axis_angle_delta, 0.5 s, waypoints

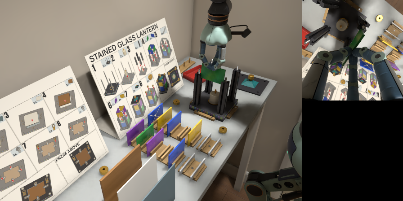R 339 2 984, -1 -4 -100, 17 99 -4, 0, tips 0 -10 147, 5 5 145, -5 5 145. Base. Camera 158 774 1396, 39 -71 -58, -89 -46 -3

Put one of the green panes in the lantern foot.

position: 0.1 0.1 -7.0; gripper: 0.2; thumb: 0.0 1.5 -0.8; index: -1.5 -1.0 -1.1; middle: 1.5 -1.0 -1.1
base: 0.0 0.0 0.0
